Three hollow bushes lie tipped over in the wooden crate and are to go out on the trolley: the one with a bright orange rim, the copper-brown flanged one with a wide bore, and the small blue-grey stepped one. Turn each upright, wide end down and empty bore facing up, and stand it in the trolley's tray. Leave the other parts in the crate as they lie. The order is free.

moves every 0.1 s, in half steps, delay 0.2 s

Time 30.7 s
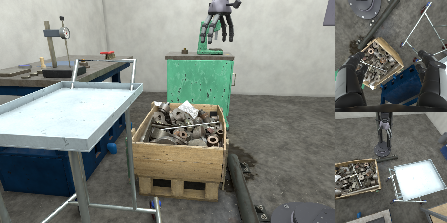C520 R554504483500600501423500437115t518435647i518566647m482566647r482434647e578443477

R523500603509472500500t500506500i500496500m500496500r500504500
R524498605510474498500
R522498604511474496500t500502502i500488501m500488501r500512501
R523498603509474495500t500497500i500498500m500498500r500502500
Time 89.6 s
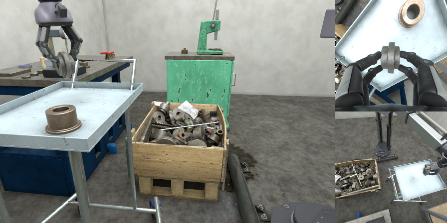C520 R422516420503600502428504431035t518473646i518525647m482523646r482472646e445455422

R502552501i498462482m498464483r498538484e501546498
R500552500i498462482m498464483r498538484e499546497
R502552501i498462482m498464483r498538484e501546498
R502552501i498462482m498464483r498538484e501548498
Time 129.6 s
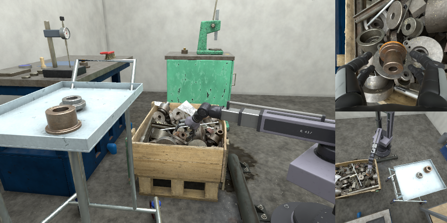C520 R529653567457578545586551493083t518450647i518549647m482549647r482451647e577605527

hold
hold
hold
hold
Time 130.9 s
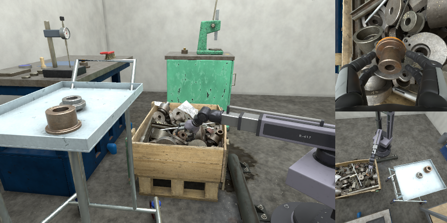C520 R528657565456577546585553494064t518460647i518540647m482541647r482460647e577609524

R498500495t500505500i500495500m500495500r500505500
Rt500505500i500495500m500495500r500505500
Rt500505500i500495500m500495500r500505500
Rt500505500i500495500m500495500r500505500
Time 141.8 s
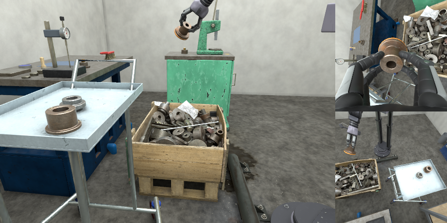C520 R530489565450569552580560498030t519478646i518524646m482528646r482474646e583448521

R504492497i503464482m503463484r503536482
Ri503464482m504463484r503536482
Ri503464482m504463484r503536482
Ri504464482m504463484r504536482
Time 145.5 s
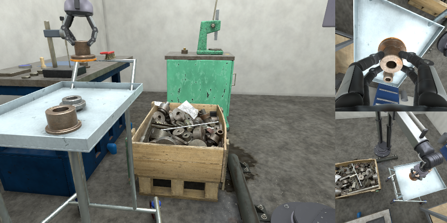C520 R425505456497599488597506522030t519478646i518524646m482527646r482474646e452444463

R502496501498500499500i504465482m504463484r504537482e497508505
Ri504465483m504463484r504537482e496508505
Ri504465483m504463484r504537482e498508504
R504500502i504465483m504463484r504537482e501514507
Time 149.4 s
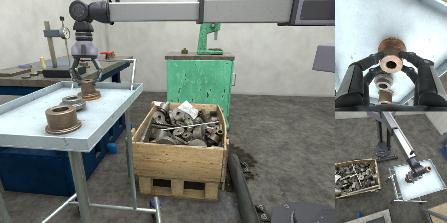C520 R425541456497599487597506522030t519477646i518524646m482527646r482473646e451481464

Rt500499500i500502501m500502501r500499500
Rt500498500i500502500m500502500
Rt500493500i500506500m500505500r500496499
Rt500486500i500513500m500512500r500490499
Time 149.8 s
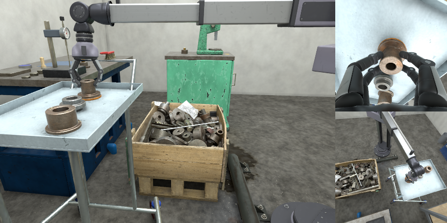C520 R425542456498599487597505522034t519475646i518526646m482530646r482471647e452481464

Rt499484500i500515500m500513500r500485499
Rt499489500m500509500r500490500
Ri500506500m500503500r500495500
hold
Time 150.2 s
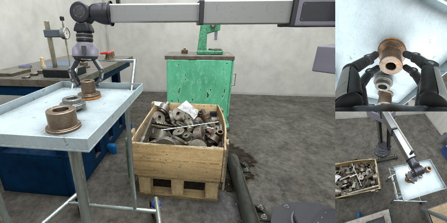C520 R425542456498599487597505522057t519463646i518536646m482539647r482463646e452481464

hold
hold
R500496500
R500486500e501486498
R500470500e501470498
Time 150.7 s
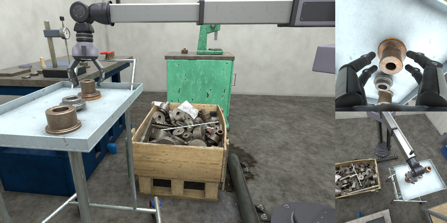C520 R425542456498599487597505522068t518458646i518542646m482542646r482458646e452481464

R500456500e503458499
R500444500e502452501
R500438500e503452504
R500438500e503452504
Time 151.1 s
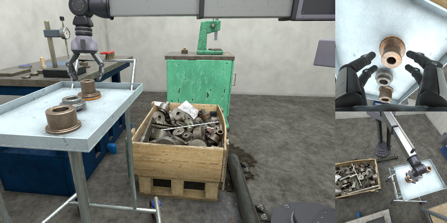C520 R425534456498599487597505522068t518458646i518542646m482542646r482458646e452473464

R500440500e502454501
R500440500e503454499
R500442500e501454498
R500442500e501454498
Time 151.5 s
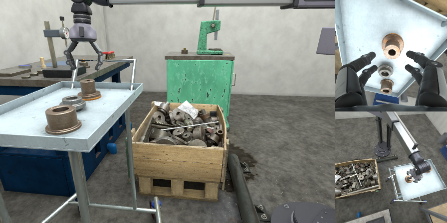C520 R425525456497599486597506522068t518458646i518542646m482542646r482458646e452466464

R500444500e501454498
R500450500e501454498
R500464500e502464496
hold
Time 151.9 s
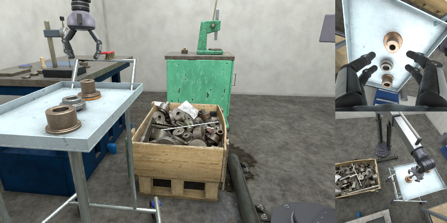C520 R425515456497599486597506522068t518458646i518542646m482542646r482458646e452456464

R500498500
hold
hold
hold
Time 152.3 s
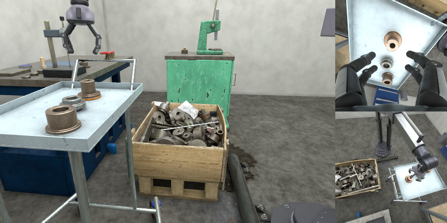C520 R425512456498599487597505522068t518458646i518542646m482542646r482458646e452451464

hold
hold
hold
hold
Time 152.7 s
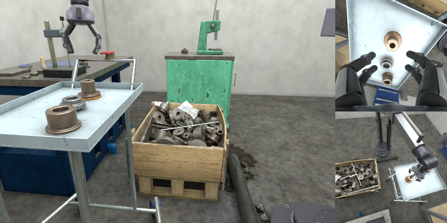C520 R425512456498599487597505522068t518458646i518542646m482542646r482458646e452451464

hold
hold
hold
hold
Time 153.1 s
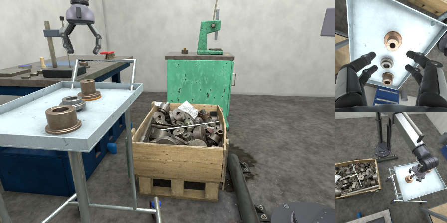C520 R425512456498599487597505522068t518458646i518542646m482542646r482458646e452451464

done
